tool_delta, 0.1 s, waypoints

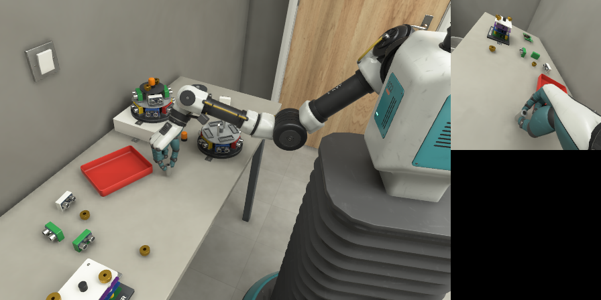R -129 691 768, 8 99 -11, -79 0 -61, 2, tips 15 35 124, 16 60 125, 6 44 70, -10 40 62, -21 39 56. Base. Camera 737, 5 63 78, 100 -7 0

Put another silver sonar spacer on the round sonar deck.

R500444441500500500498t500504499i500495498m500500496r500501496l500501497 B500499500
